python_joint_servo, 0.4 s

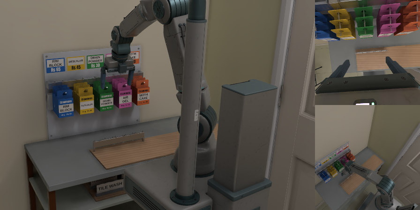R joints -37 13 -37 110 8 44 2, 545 34 308, 27 -2 -96, -9 -100 0, 110. Torso joints 533. Base. Camera -882 835 818, 76 -54 -34, -57 -82 3
arm.servo_j([-0.650, 0.225, -0.641, 1.922, 0.146, 0.774, 0.036])
arm.gripper.move(0.110)
torso.move(0.533)
base.move(0.000, 0.000, 0.000)

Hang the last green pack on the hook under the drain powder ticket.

arm.servo_j([-0.694, 0.153, -0.651, 1.980, 0.077, 0.785, 0.101])
